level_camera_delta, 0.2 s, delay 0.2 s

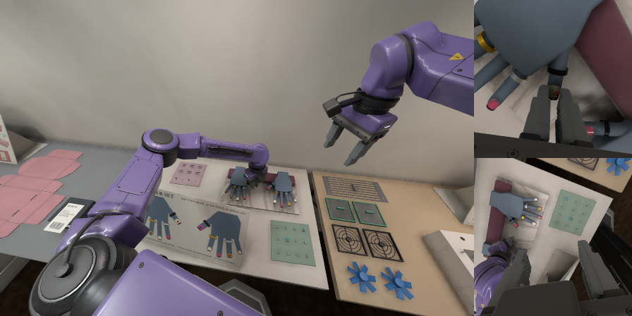R 266 284 293, 0 100 -1, 37 -1 -93, 60. L 81 636 424, 0 100 0, 84 1 54, 13. Base. Camera 707, 0 73 69, 100 0 0

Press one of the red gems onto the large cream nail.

R500500500 L500494500500500500500 B500500500
